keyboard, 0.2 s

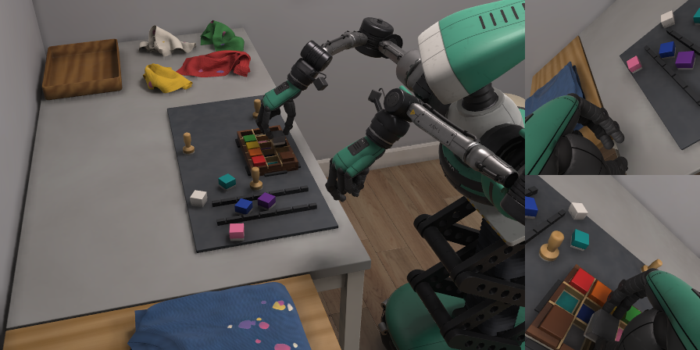R 7 833 1417, -2 100 0, -97 -2 -22, 27, tips 15 26 125, 24 68 125, 6 68 125, -10 43 55, -22 42 51. L 150 779 1065, 2 100 0, 97 -2 23, 15, tips 15 -32 125, 24 -62 126, 6 -62 125, -10 -40 66, -21 -39 59. Base. Camera 1721, -2 56 83, 100 4 0

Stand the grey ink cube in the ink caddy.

R> d10 f6 s6 x15
